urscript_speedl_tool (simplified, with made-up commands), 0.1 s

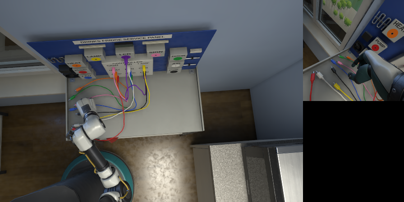R -315 1143 165, -16 98 7, -45 -14 88, 10, tips 15 29 124, 15 65 126, 7 43 74, -9 40 66, -21 39 59. Base. Camera 1270, 0 98 18, 100 0 0

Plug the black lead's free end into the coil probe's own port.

speedl(in_tool([0.049, -0.012, 0.141, -0.12, 0.89, 0.67]), a=5)
rq_move(228)
set_thumb([0.000, 0.000, 0.000])
set_index([0.000, 0.000, 0.000])
set_middle([0.000, 0.000, 0.000])
set_ring([0.000, 0.000, 0.000])
set_little([0.000, 0.000, 0.000])
set_base([0.000, 0.000, 0.00])
